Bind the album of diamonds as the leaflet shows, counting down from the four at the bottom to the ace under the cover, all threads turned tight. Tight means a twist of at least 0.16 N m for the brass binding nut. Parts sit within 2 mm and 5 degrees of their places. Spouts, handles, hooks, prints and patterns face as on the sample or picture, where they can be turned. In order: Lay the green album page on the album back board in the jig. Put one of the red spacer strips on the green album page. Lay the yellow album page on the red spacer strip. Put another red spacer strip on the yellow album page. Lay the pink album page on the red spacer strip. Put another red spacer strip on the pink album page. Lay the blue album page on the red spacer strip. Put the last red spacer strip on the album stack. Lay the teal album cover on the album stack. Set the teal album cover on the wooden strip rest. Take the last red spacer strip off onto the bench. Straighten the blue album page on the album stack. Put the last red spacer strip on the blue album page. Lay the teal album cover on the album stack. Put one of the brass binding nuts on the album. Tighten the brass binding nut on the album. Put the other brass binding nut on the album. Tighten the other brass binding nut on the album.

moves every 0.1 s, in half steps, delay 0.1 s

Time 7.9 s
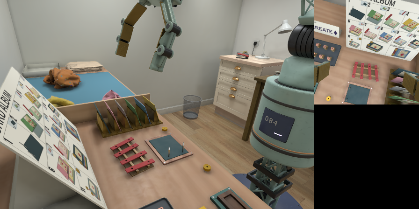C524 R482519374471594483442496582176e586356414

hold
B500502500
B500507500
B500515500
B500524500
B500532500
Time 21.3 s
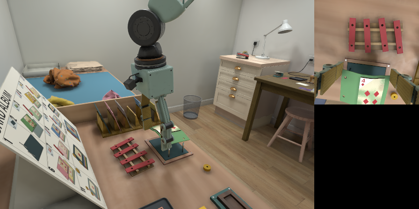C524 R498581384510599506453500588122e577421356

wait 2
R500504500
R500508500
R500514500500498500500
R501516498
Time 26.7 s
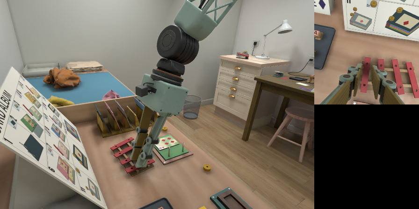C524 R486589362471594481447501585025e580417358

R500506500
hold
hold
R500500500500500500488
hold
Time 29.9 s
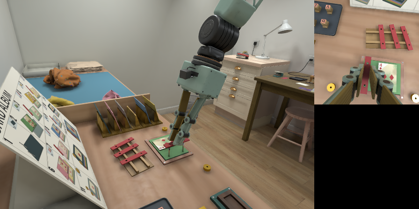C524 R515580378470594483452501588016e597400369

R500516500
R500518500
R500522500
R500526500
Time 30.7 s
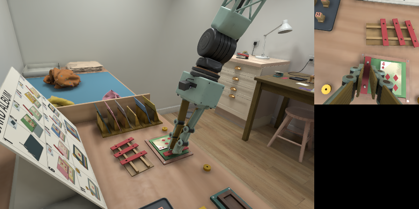C524 R515589378470594483452501588016e593406371

hold
hold
hold
R500500500500500500509
hold
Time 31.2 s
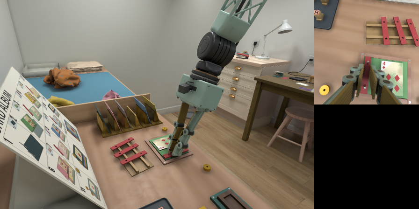C524 R515590378470594483452501588016e592407371

hold
hold
hold
hold
R500484500
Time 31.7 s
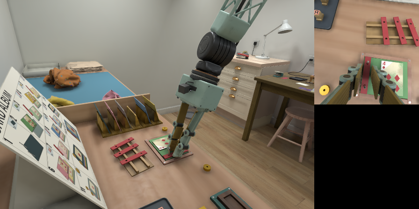C524 R515590378470594483452501588025e592407371

R499466502
R498442506499500502500
R498430513498500503540
R493430530494500508540
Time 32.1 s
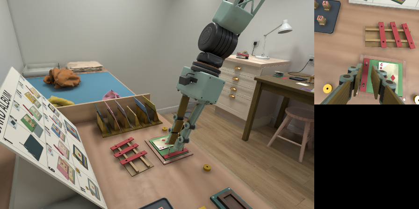C524 R515582379469593483453500588025e595403370

R486440549492500514540
R479458574489500519540
R476468591487500525540
R473476604483500530540
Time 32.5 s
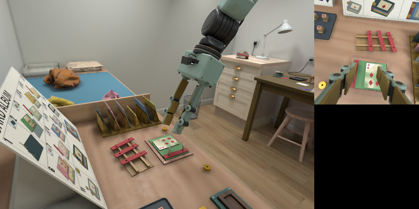C524 R511570393458588477453500588070e604398380

R471480608482500531540
R470480609482500534540
R470480609482502534540
R472482610482502534530
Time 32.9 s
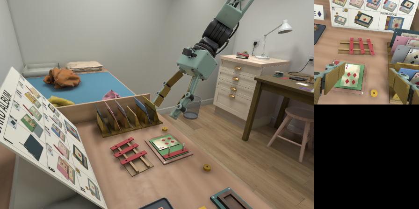C524 R506566412444576468452501588120e608404395

R472482610482502534500
R472482610484502535500
R471482608484502535500
R474488597486502532500
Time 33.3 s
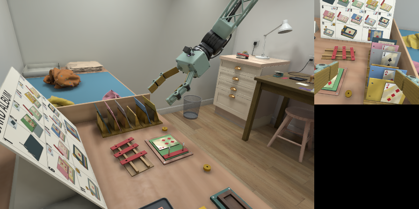C524 R501562434429559461452501588143e612417415

R476498581487504528500
R480512552490504520500
R482526529495504514500
R487528508
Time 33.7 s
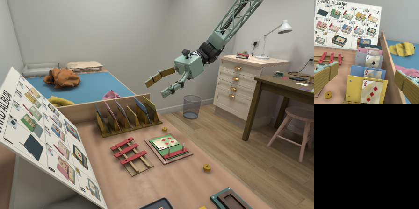C524 R496562449422545456452501588143e614433428

R493522500
R497514498
R498506499499502502500
hold
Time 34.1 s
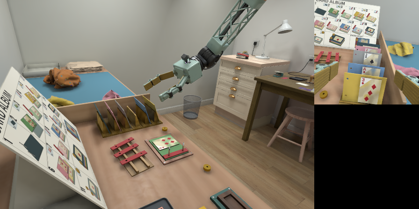C524 R495566449420543457453500588143e612438430

hold
R498504499
R495510496
R489518495
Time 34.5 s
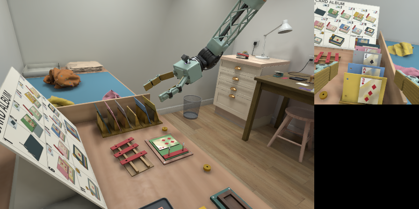C524 R494567449420542457453500588143e612439431

R486522492
R486526492
R488524493
R491520496
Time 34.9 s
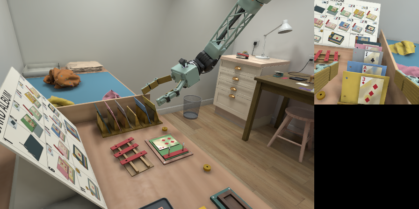C524 R492571447420542457453500588143e610442430

R492512497
hold
hold
R500500500502500501480
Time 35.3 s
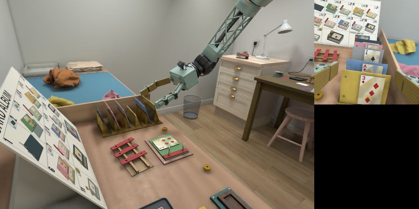C524 R490574447420542457453500588143e608445430

R500500500
hold
hold
hold
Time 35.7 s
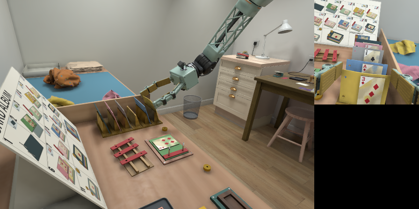C524 R490573447420542457453499588124e608445430

hold
R498488499
R497472498
R496446492500500497500
R495434486502500494497
